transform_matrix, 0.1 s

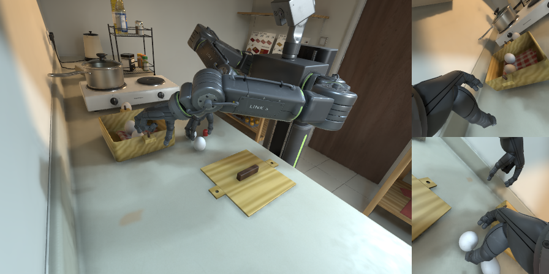R 522 72 66, 0 0 -100, 100 4 0, 59, tips 13 3 105, 20 75 106, 5 75 106, -8 34 55, -18 32 50. L 698 116 132, 22 -17 -96, -58 77 -27, 63, tips 13 -2 105, 20 -77 106, 5 -77 105, -8 -34 55, -18 -33 50. Base. Camera 838 552 403, -49 -70 -52, -84 54 7
right matrix: -0.040 0.999 0.000 0.522 0.999 0.040 -0.003 0.072 -0.003 0.000 -1.000 0.066; gripper: 0.059; thumb: 0.013 0.003 0.105; index: 0.020 0.075 0.106; middle: 0.005 0.075 0.106; ring: -0.008 0.034 0.055; little: -0.018 0.032 0.050
left matrix: -0.788 -0.577 0.217 0.698 -0.612 0.772 -0.170 0.116 -0.069 -0.266 -0.961 0.132; gripper: 0.063; thumb: 0.013 -0.002 0.105; index: 0.020 -0.077 0.106; middle: 0.005 -0.077 0.105; ring: -0.008 -0.034 0.055; little: -0.018 -0.033 0.050
base: 0.000 0.000 0.000

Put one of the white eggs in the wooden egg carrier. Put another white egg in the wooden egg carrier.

right matrix: -0.040 0.999 0.000 0.521 0.999 0.040 -0.002 0.071 -0.002 0.000 -1.000 0.040; gripper: 0.054; thumb: 0.013 0.007 0.105; index: 0.020 0.074 0.106; middle: 0.005 0.074 0.105; little: -0.018 0.033 0.050
left matrix: -0.788 -0.577 0.216 0.698 -0.612 0.772 -0.170 0.116 -0.069 -0.266 -0.961 0.132; ring: -0.009 -0.034 0.055
